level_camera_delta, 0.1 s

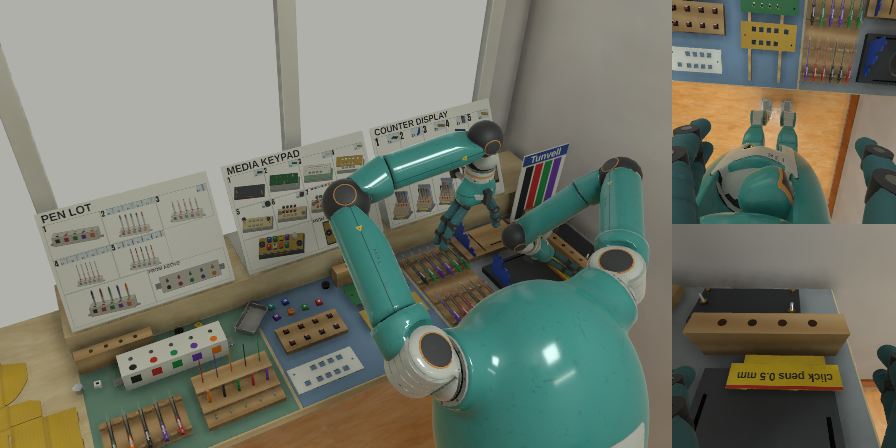R 635 1199 1333, 70 62 36, 49 -4 -87, 126, tips 0 -87 138, 12 87 139, -12 87 139. L 291 867 1046, 0 100 0, 89 0 46, 126, tips 0 75 145, 12 -74 147, -12 -74 147. Base. Camera 1259, 0 63 78, 100 0 0

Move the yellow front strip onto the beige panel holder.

R500511500500500501500t500505504i500494503m500494503 L500500500 B500500500
